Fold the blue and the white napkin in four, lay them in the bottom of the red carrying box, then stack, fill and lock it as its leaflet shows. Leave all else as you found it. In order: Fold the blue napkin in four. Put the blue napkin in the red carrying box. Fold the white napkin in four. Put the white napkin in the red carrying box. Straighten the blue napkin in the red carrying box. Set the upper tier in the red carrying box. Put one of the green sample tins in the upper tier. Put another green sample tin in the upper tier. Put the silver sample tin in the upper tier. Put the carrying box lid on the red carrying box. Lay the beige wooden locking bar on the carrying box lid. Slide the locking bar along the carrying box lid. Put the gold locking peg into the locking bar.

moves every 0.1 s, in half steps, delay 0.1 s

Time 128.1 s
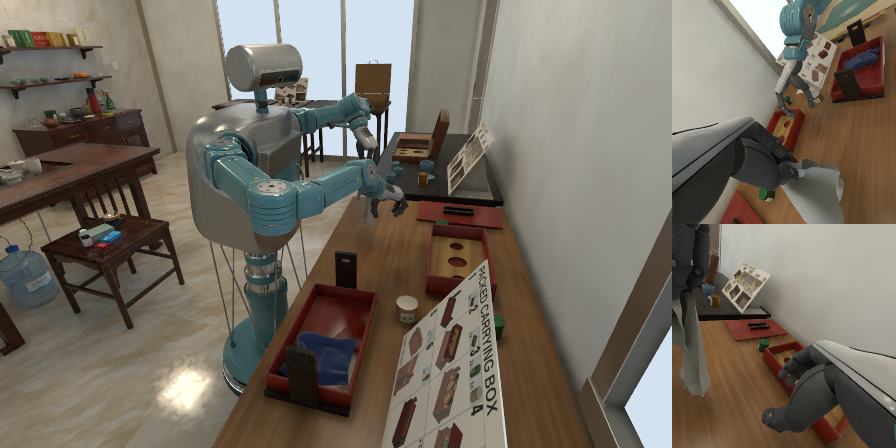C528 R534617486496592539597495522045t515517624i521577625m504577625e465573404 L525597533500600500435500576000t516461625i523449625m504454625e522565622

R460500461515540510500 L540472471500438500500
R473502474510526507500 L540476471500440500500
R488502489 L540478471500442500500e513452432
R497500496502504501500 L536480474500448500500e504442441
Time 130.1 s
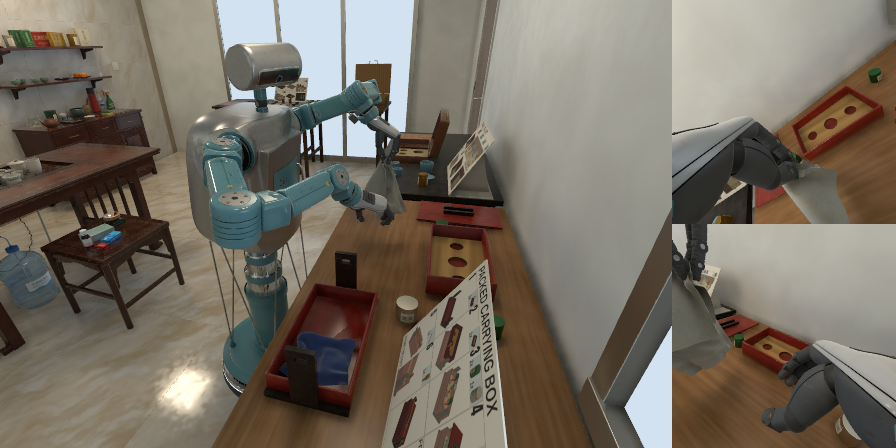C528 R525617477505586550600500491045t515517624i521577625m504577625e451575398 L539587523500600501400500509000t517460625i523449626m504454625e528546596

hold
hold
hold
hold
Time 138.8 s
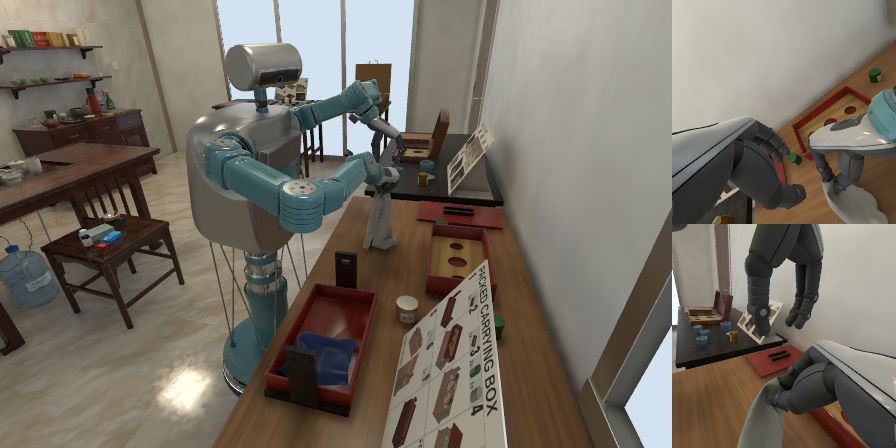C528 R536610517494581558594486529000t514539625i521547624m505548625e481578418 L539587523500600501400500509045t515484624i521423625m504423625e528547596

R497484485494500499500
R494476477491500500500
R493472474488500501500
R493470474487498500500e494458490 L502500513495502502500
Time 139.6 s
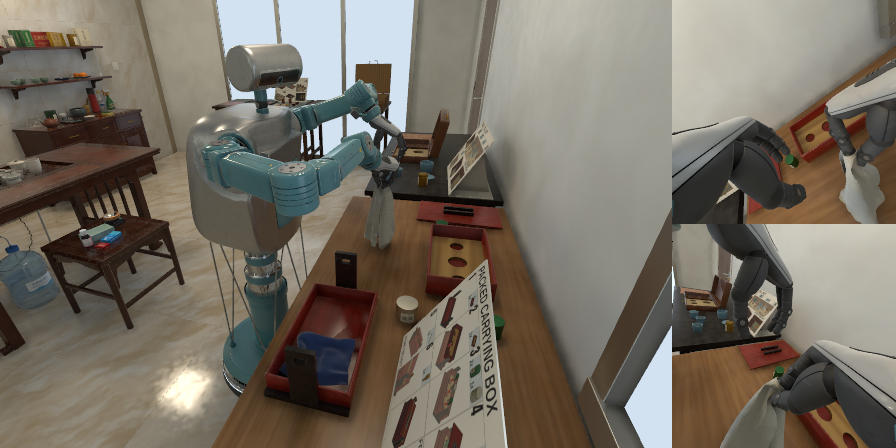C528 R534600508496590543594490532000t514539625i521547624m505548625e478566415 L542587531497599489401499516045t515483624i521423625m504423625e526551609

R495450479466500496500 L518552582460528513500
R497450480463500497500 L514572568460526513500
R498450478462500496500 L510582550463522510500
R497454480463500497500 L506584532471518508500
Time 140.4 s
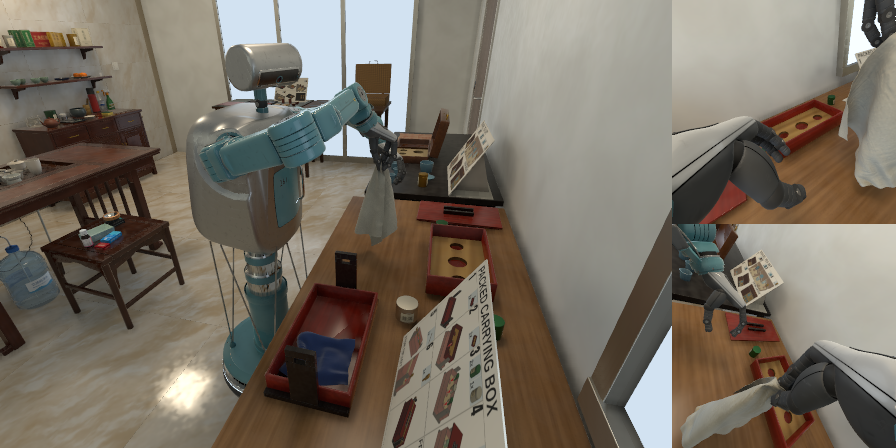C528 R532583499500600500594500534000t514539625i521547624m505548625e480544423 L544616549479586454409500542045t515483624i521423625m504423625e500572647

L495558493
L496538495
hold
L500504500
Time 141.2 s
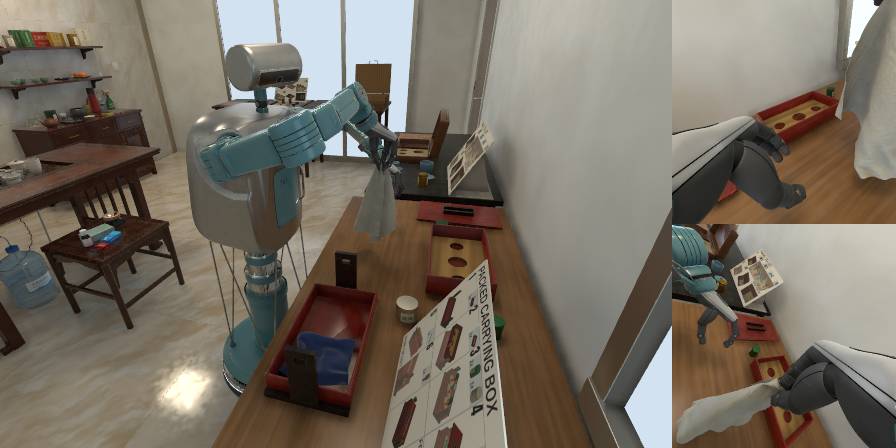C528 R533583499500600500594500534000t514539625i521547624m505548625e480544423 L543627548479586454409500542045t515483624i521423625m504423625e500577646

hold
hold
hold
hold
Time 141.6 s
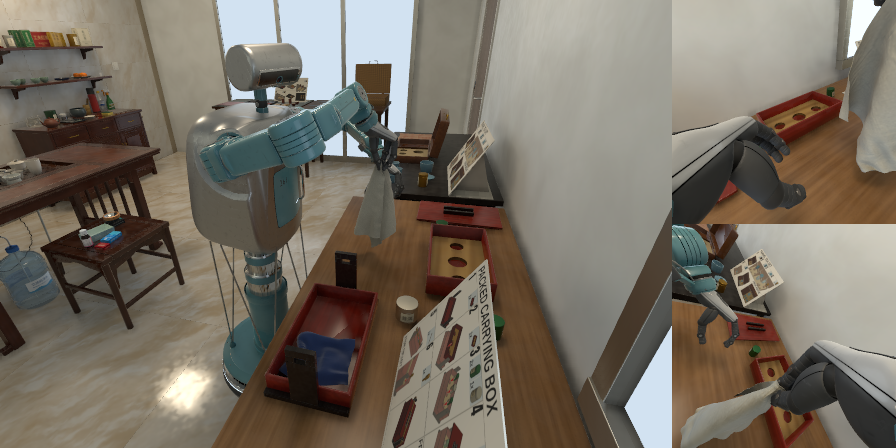C528 R533583499500600500594500534000t514539625i521547624m505548625e480544423 L543627548479586454409500542045t515483624i521423625m504423625e500577646

hold
hold
hold
hold
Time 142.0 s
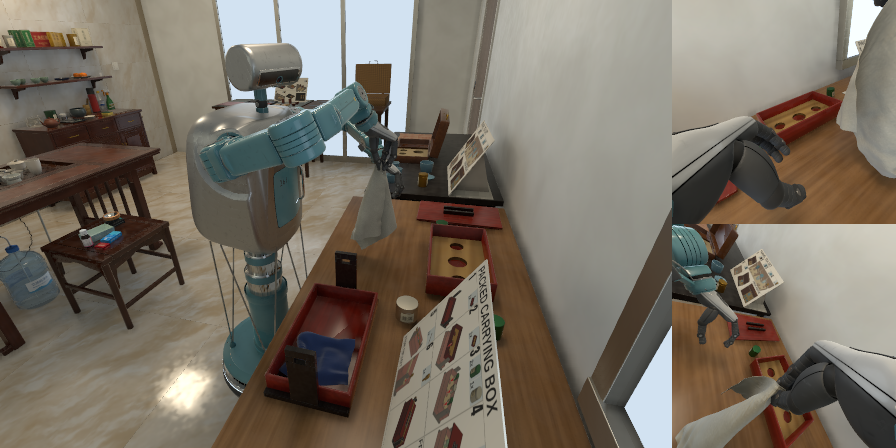C528 R533583499500600500594500534000t514539625i521547624m505548625e480544423 L543627548479586454409500542045t515483624i521423625m504423625e500577646

hold
hold
hold
hold
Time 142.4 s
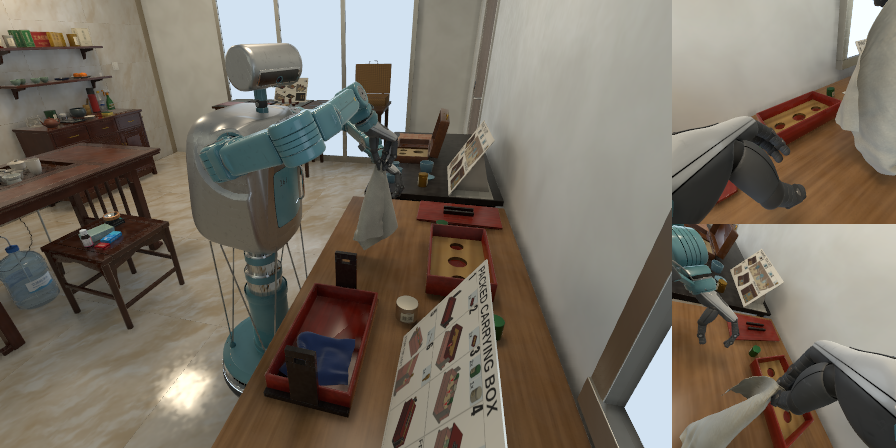C528 R533583499500600500594500534000t514539625i521547624m505548625e480544423 L543627548479586454409500542045t515483624i521423625m504423625e500577646

hold
hold
hold
hold
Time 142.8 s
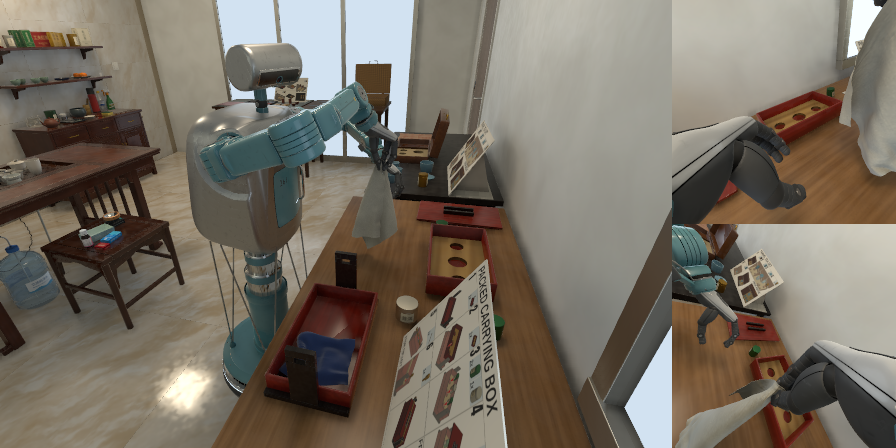C528 R533583499500600500594500534000t514539625i521547624m505548625e480544423 L543627548479586454409500542045t515483624i521423625m504423625e500577646

hold
hold
hold
hold
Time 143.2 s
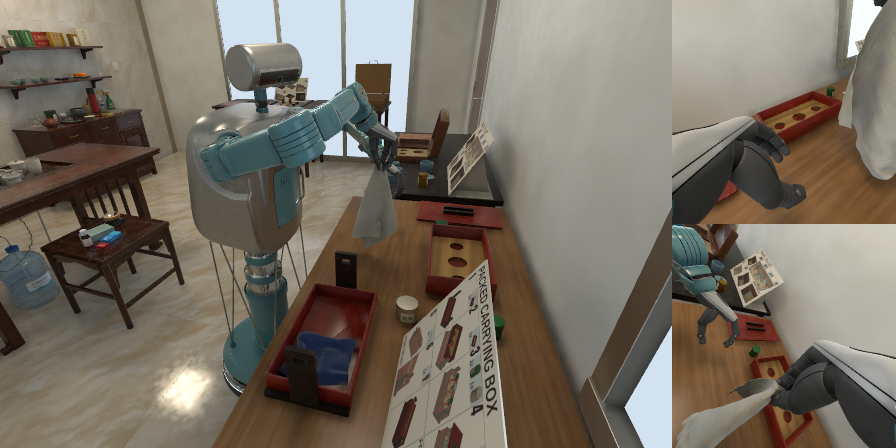C528 R533583499500600500594500534000t514539625i521547624m505548625e480544423 L543627548479586454409500542045t515483624i521423625m504423625e500577646

hold
hold
hold
hold
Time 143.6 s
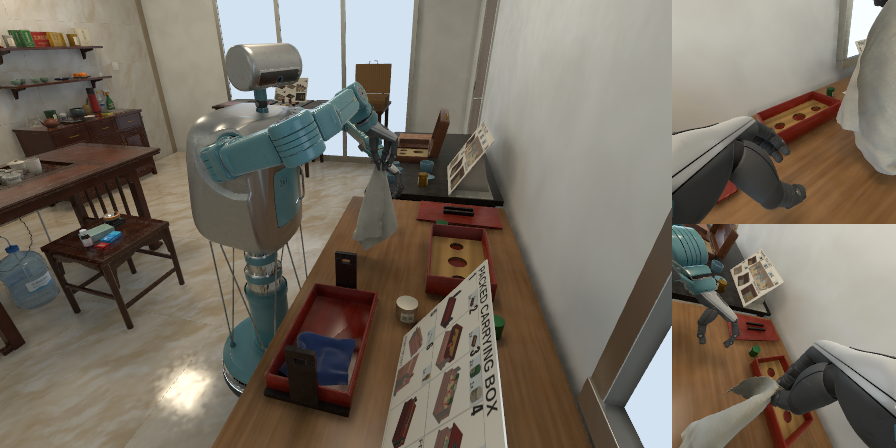C528 R533583499500600500594500534000t514539625i521547624m505548625e480544423 L543627548479586454409500542045t515483624i521423625m504423625e500577646

hold
hold
hold
hold
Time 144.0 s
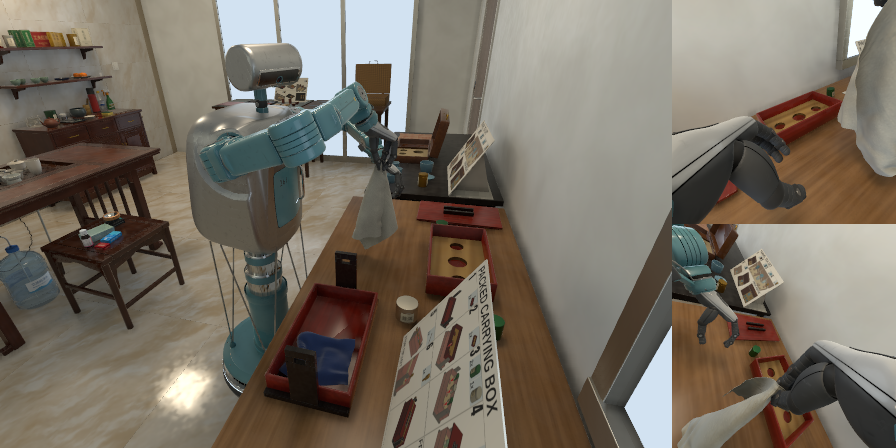C528 R533583499500600500594500534000t514539625i521547624m505548625e480544423 L543627548479586454409500542045t515483624i521423625m504423625e500577646

hold
hold
hold
hold
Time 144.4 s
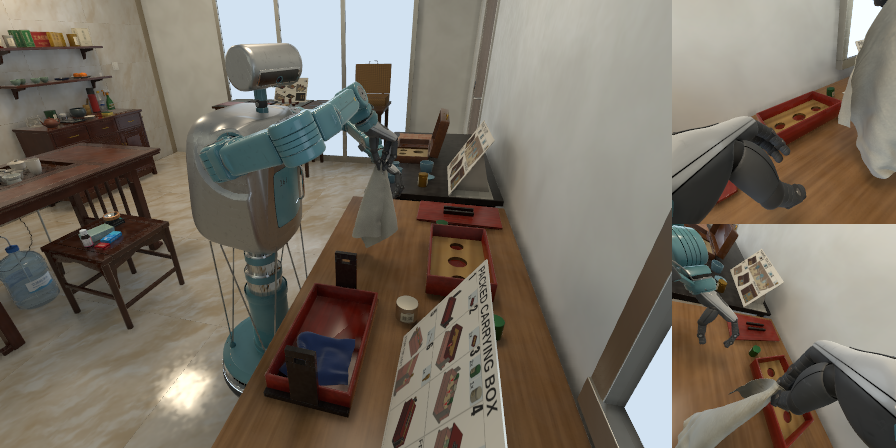C528 R533583499500600500594500534000t514539625i521547624m505548625e480544423 L543627548479586454409500542045t515483624i521423625m504423625e500577646

hold
hold
hold
hold
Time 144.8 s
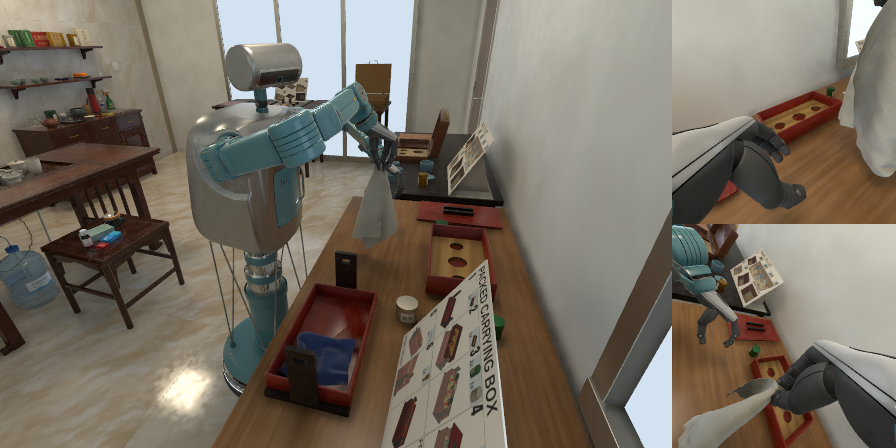C528 R533583499500600500594500534000t514539625i521547624m505548625e480544423 L543627548479586454409500542045t515483624i521423625m504423625e500577646

hold
hold
hold
hold
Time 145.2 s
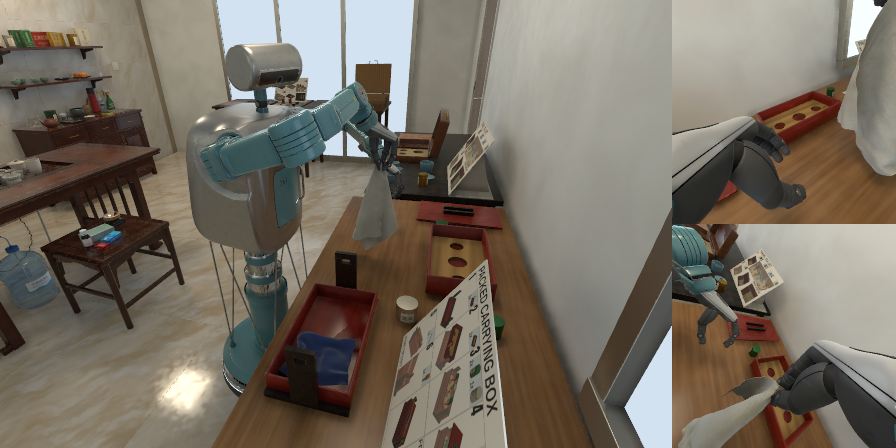C528 R533583499500600500594500534000t514539625i521547624m505548625e480544423 L543627548479586454409500542045t515483624i521423625m504423625e500577646

hold
hold
hold
hold
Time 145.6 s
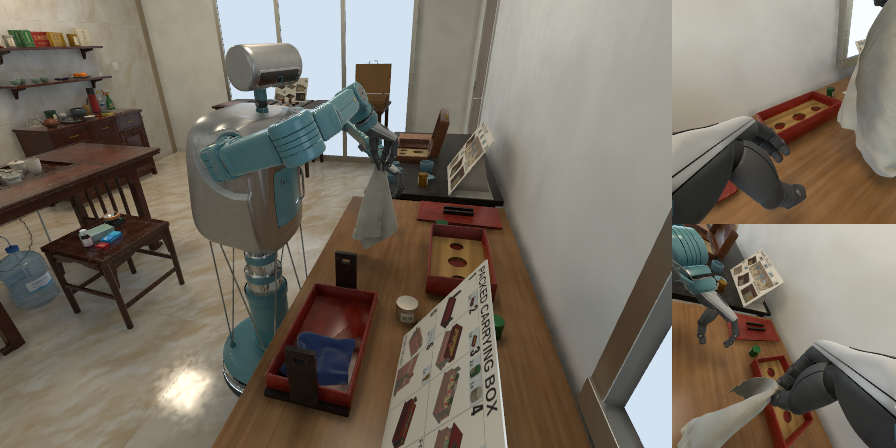C528 R533583499500600500594500534000t514539625i521547624m505548625e480544423 L543627548479586454409500542045t515483624i521423625m504423625e500577646

hold
hold
hold
hold
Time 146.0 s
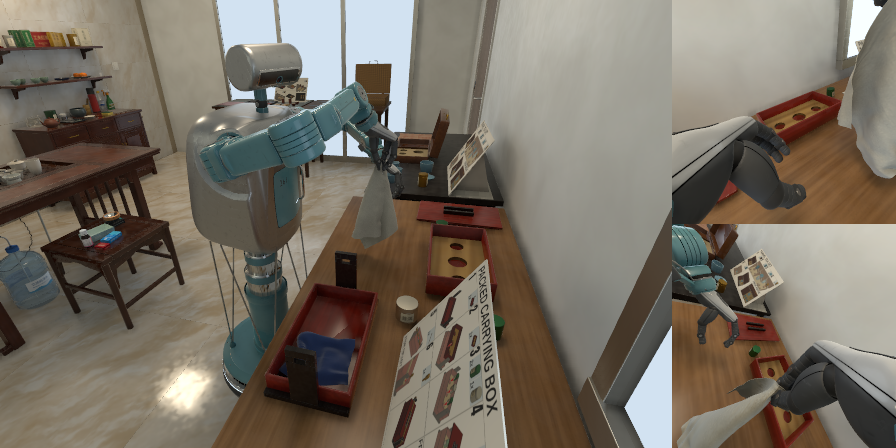C528 R533583499500600500594500534000t514539625i521547624m505548625e480544423 L543627548479586454409500542045t515483624i521423625m504423625e500577646

hold
hold
hold
hold
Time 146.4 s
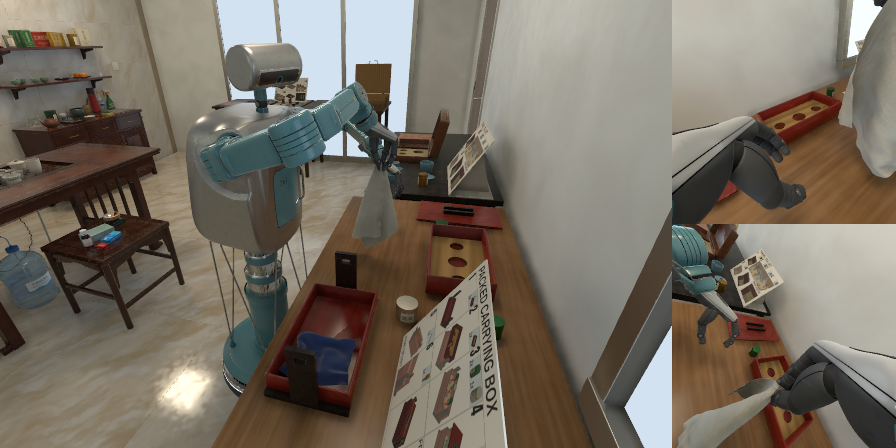C528 R533583499500600500594500534000t514539625i521547624m505548625e480544423 L543627548479586454409500542045t515483624i521423625m504423625e500577646

hold
hold
hold
hold
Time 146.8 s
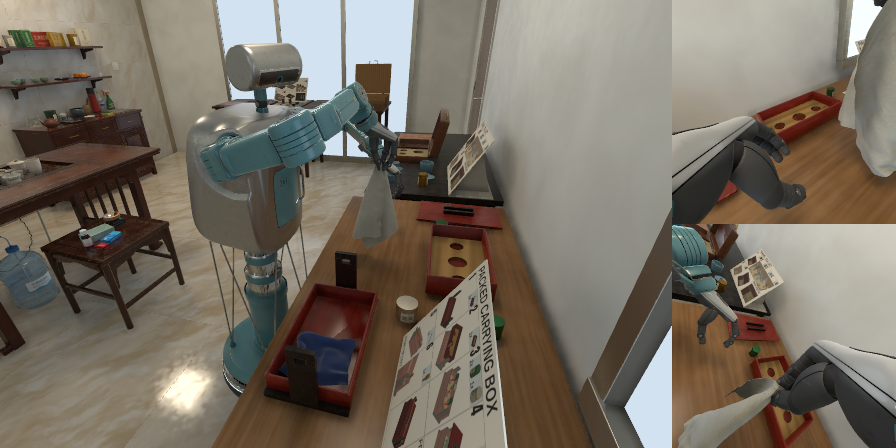C528 R533583499500600500594500534000t514539625i521547624m505548625e480544423 L543627548479586454409500542045t515483624i521423625m504423625e500577646

hold
hold
hold
hold
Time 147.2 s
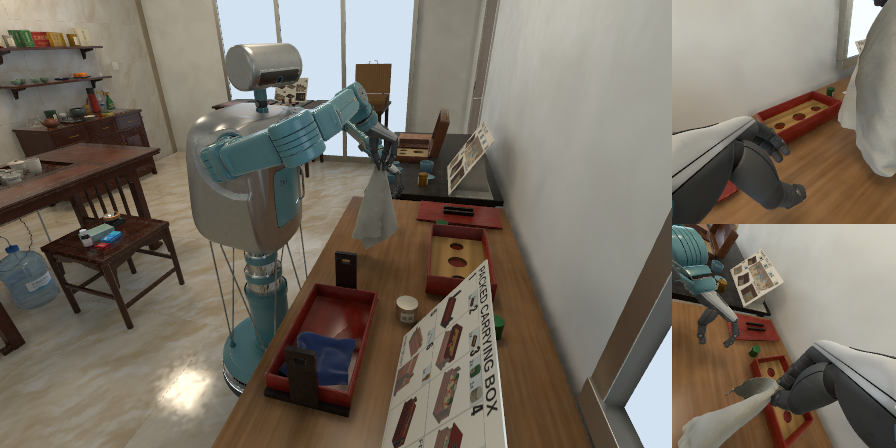C528 R533583499500600500594500534000t514539625i521547624m505548625e480544423 L543627548479586454409500542045t515483624i521423625m504423625e500577646

hold
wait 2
R500500500500498500500
R500498500500490500500 L501502498499500502500
R500496500500478500500 L501506498497500501500
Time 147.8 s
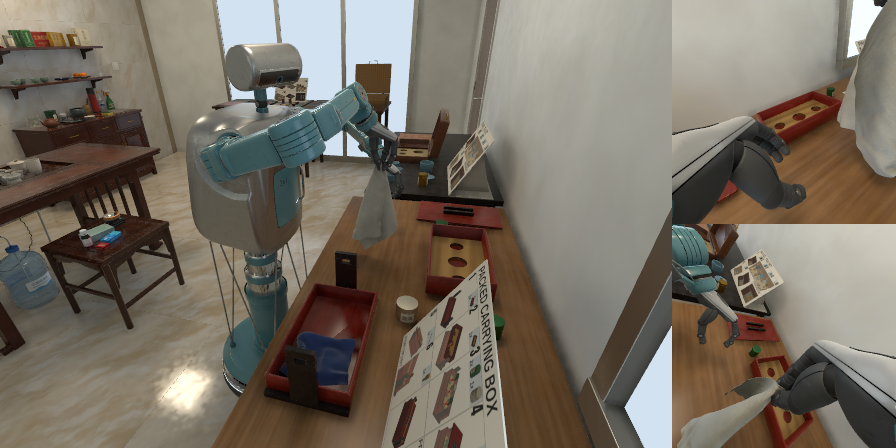C528 R533583499500600500594500535000t514539625i521547624m505548625e480544423 L543627548479586454409500542045t515483624i521423625m504423625e500577646

R497494501500466500500 L500508500496498503500
R497494501500456500500 L500508500495498502500
R496494500500450500500e499518488 L500508500495498502500
R497492501500448500500 L500510500494498503500
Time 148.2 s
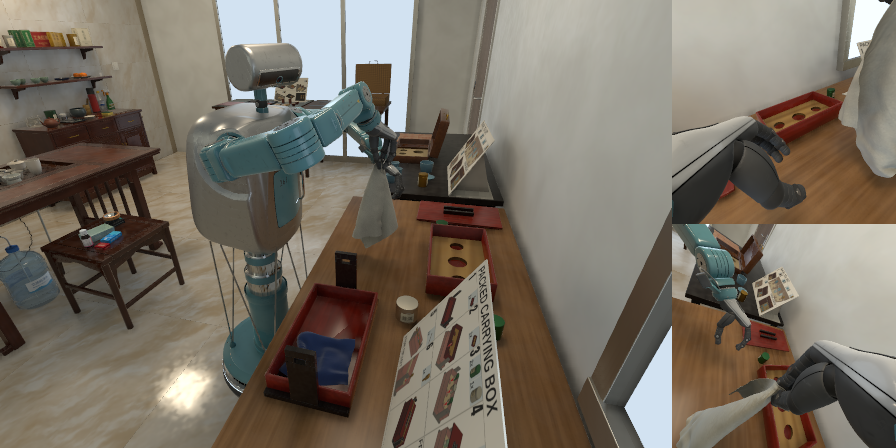C528 R532582499500600500584500555000t513539625i521547624m505548625e480547421 L544628547478585452409500541045t515483624i521423625m504423625e500577646

R497492501501446498500 L498512499494498503500
R496492503500446500500 L500514500492498503500
R496492500500446500500 L501514498492498503500
R495492502500446500500 L501514498491498504500
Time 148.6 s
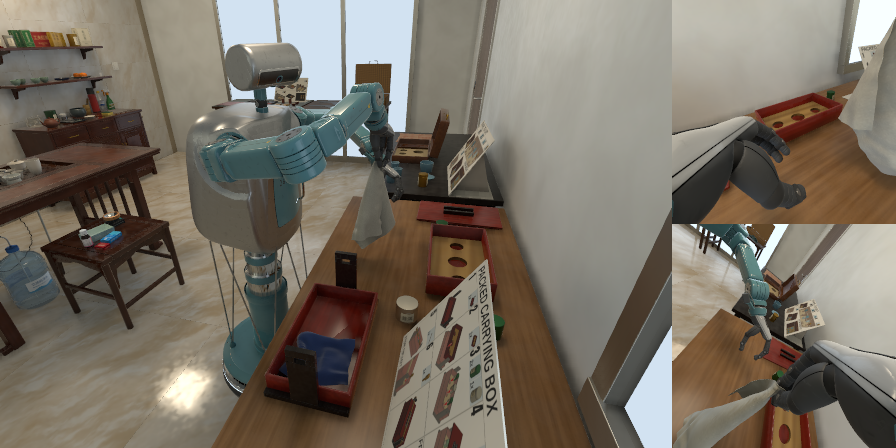C528 R531581499500600500557500582000t513539625i521546624m505548625e481551420 L543631547477582447408500540045t515483624i521423625m504423625e500578646

R495492502500446500500 L499514497491498504500
R497492501500444500500 L498514499491496504500
R497494501500444500500e522508527 L500514500491496504500
R496494503498446499500 L500514500491498504500
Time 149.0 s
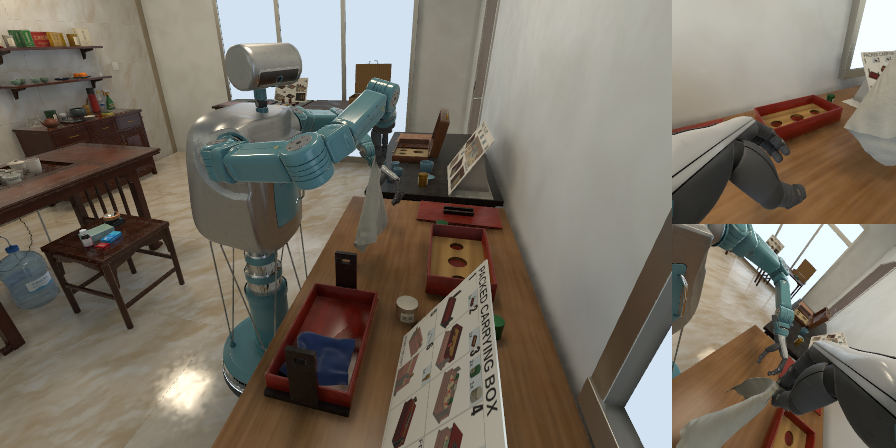C528 R530579499499600501520500598000t512539625i521546624m505548625e485556424 L543633546476578442408500538045t515483624i521423625m504423625e499580646

R496492503498446499500 L500514500492498503500
R495490502500446500500 L500512500492498503500
R496492500500446500500 L498512499492498503500
R497494501500446500500 L499512497494498503500
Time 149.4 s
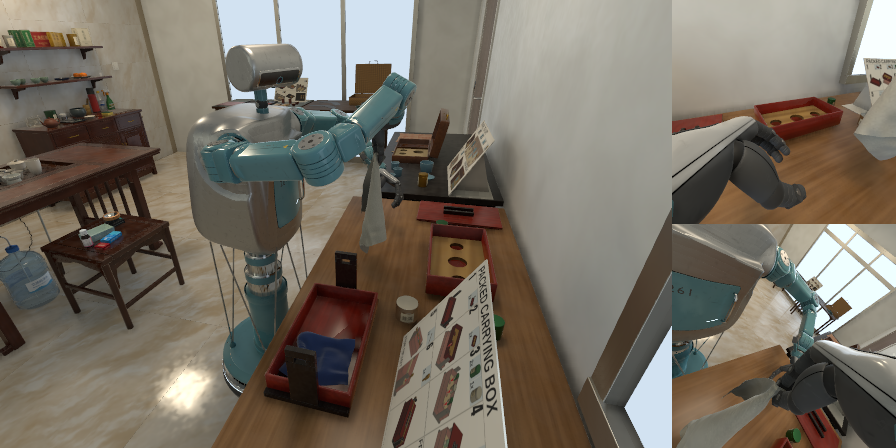C528 R529577500500600500481499598000t512540625i521546624m505549625e491557432 L543636546475573437407500537045t515483624i521423625m504423625e499581647

R496494503500446500500 L501512498494498503500
R496494503498448499500e514478546 L500510500494498503500
R497492501498450499500e507468542 L500508500495498502500
R496492500498454499500e505470539 L500506500497498501500
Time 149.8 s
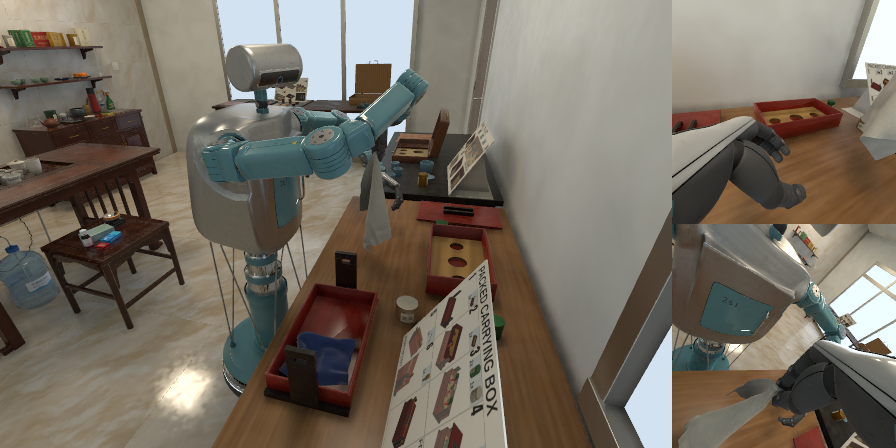C528 R529576500499600500445499583000t512540624i521545624m505549626e495555442 L543638546474569433407500535045t515483624i521423625m504423625e499582646

R497494501500464500500e507476535 L500506500497498501500
R499496502500476500500 L500504500497500501500
R500498500500488500500 L498502499497500501500
R498500499
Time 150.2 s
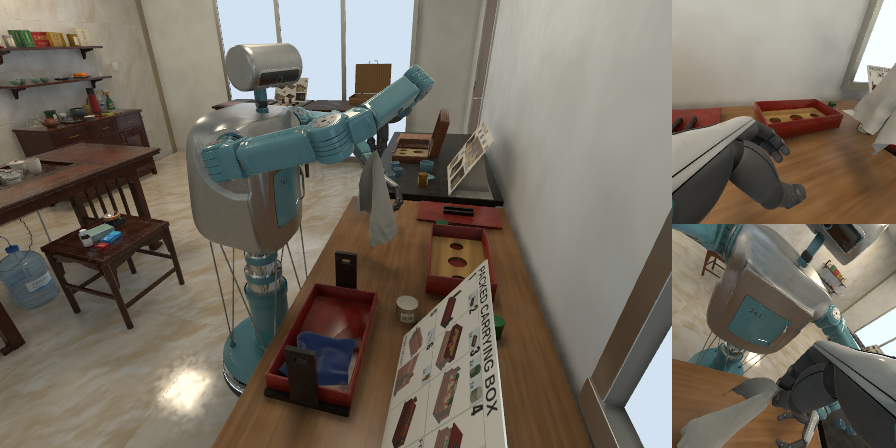C528 R528574500499600500425499566000t512540624i521545624m505549626e496550449 L543639546474567431406500535045t515483624i521423625m504423625e498583646

L500500500
R500500500498500499500
hold
hold
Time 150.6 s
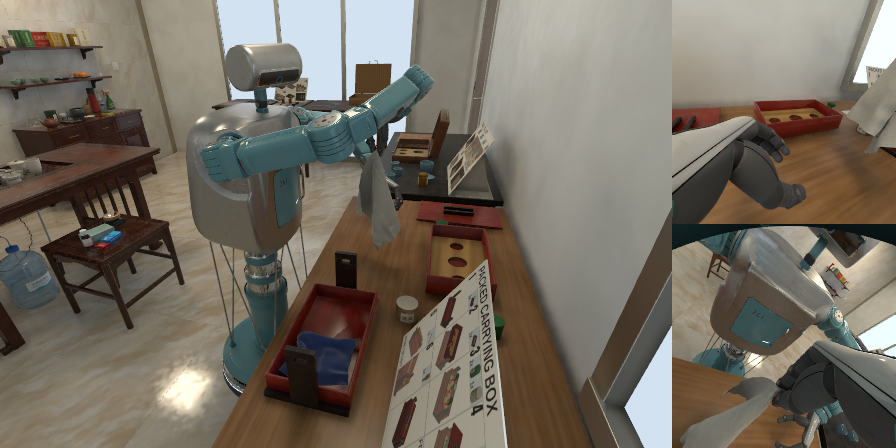C528 R528574500500600500423500564000t512540624i521545624m505549626e496550449 L543640546474567430406500535045t515483624i521423625m504423625e498583646

hold
hold
hold
hold
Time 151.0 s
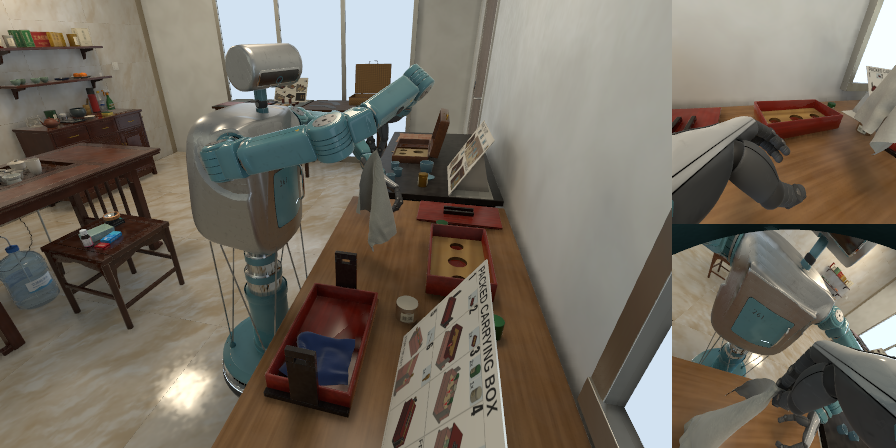C528 R528574500500600499423500564000t512540624i521545624m505549626e496550449 L543640546474567430406500535045t515483624i521423625m504423625e498583646

hold
hold
hold
hold
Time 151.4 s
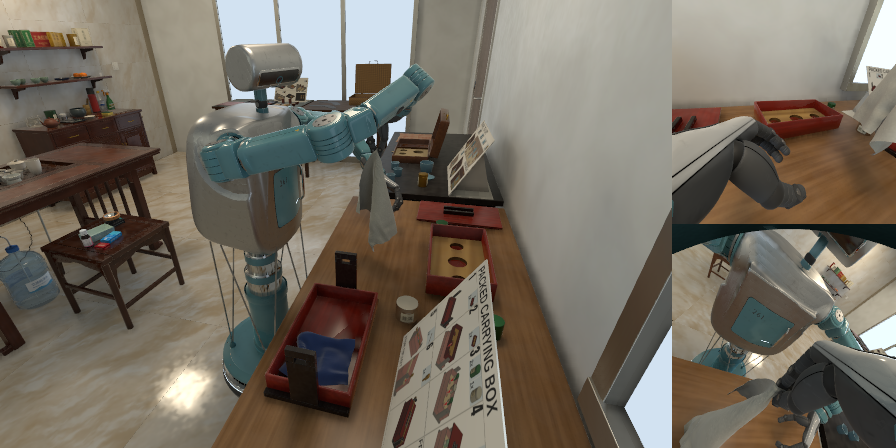C528 R528574500500600499423500564000t512540624i521545624m505549626e496550449 L543639546474567430406500534045t515483624i521423625m504423625e498583646

hold
hold
hold
hold
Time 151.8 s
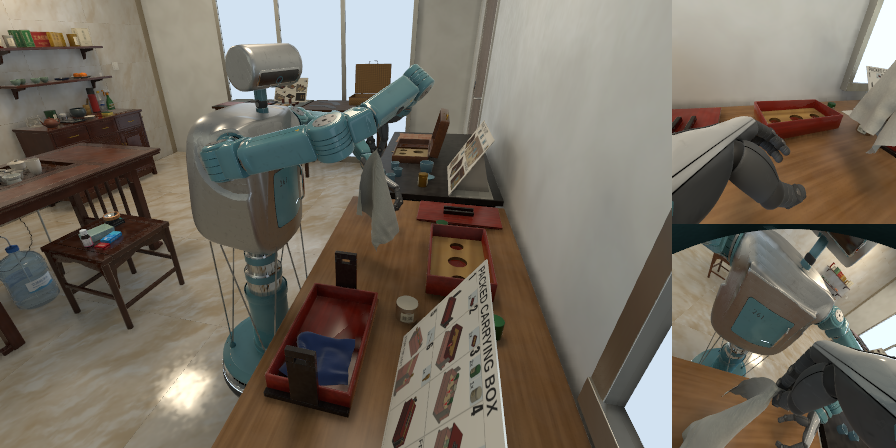C528 R528574500500600499423500564000t512540624i521545624m505549626e496550449 L543640546474567430406500534045t515483624i521423625m504423625e498583646

hold
hold
hold
hold
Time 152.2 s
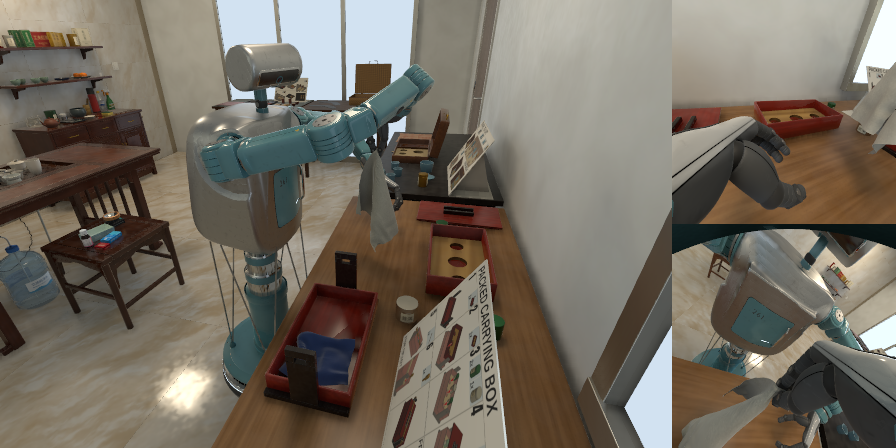C528 R528574500500600499423500564000t512540624i521545624m505549626e496550449 L543640546474567430406500535045t515483624i521423625m504423625e498583646

hold
hold
hold
hold
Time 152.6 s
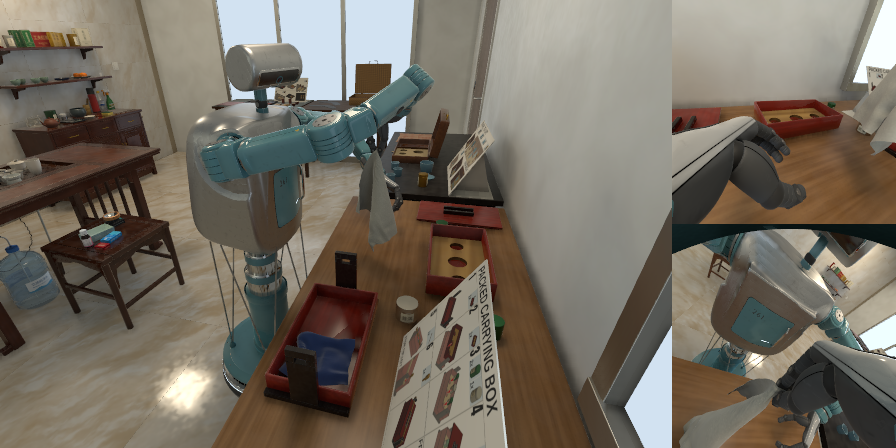C528 R528574500500600499423500564000t512540624i521545624m505549626e496550449 L543640546474567430406500535045t515483624i521423625m504423625e498583646

hold
hold
hold
hold
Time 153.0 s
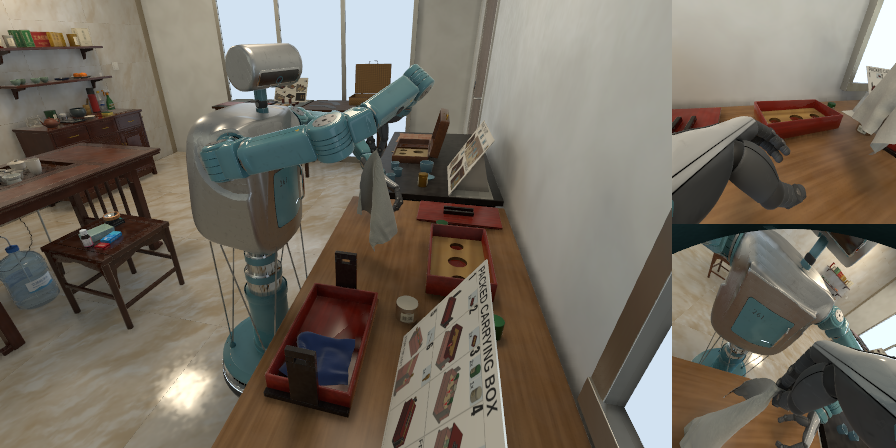C528 R528574500500600499423500564000t512540624i521545624m505549626e496550449 L543640546474567430406500535045t515483624i521423625m504423625e498583646

hold
hold
hold
hold
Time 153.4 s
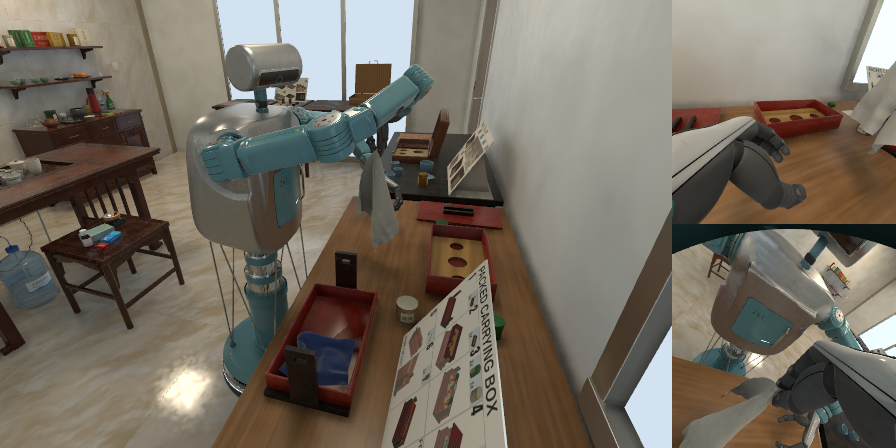C528 R528574500500600499423500564000t512540624i521545624m505549626e496550449 L543640546474567430406500535045t515483624i521423625m504423625e498583646

hold
hold
hold
hold
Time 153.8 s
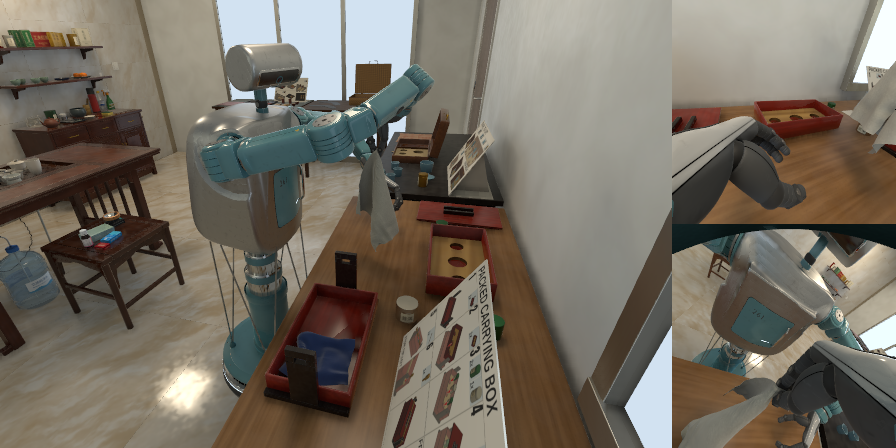C528 R528574500500600499423500564000t512540624i521545624m505549626e496550449 L543640546474567430406500535045t515483624i521423625m504423625e498583646

hold
hold
hold
hold
